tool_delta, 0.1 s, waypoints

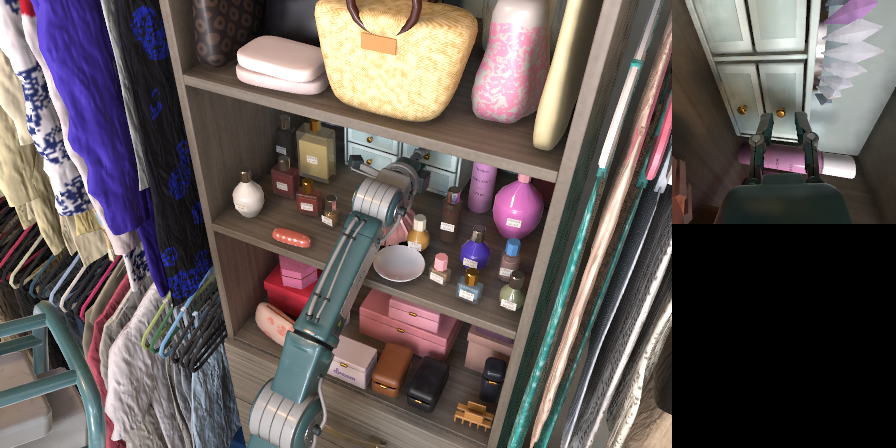R 147 685 968, 46 19 87, 9 -98 17, 24. Base. Camera 2154, -1 66 75, 100 2 0

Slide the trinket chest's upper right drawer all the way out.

R500498511501500500499 B500500500
